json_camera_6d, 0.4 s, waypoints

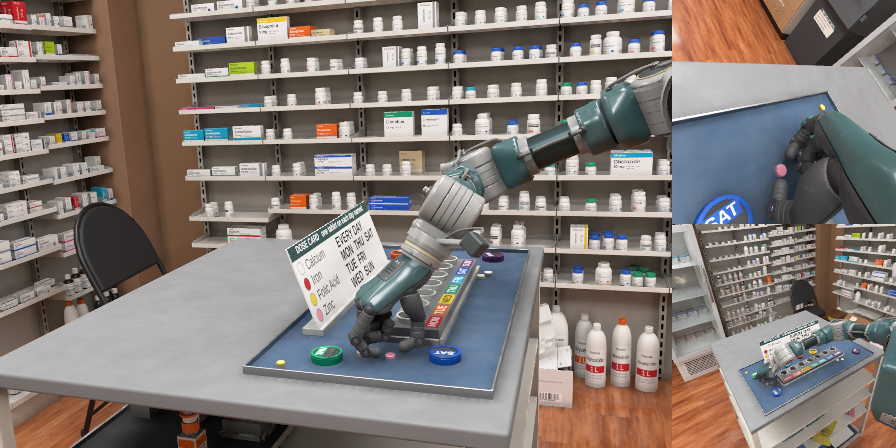R 74 182 934, 5 97 23, -95 12 -28, 13, tips 17 27 106, 17 67 108, 7 44 74, -10 40 66, -22 39 60. Base. Camera 379, -5 -98 -21
{"arm": {"position": [0.074, 0.182, 0.934], "rotation": [0.295, 0.200, -0.934, -0.954, 0.117, -0.276], "gripper": 0.013, "thumb": [0.017, 0.027, 0.106], "index": [0.017, 0.067, 0.108], "middle": [0.007, 0.044, 0.074], "ring": [-0.010, 0.040, 0.066], "little": [-0.022, 0.039, 0.060]}, "base": [0.000, 0.000, 0.000]}

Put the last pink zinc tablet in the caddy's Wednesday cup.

{"arm": {"position": [0.075, 0.190, 0.934], "rotation": [0.295, 0.199, -0.935, -0.954, 0.116, -0.277], "gripper": 0.011, "thumb": [0.017, 0.030, 0.106], "index": [0.017, 0.065, 0.108], "middle": [0.007, 0.043, 0.073], "ring": [-0.010, 0.040, 0.066], "little": [-0.021, 0.039, 0.059]}, "base": [0.000, 0.000, 0.000]}
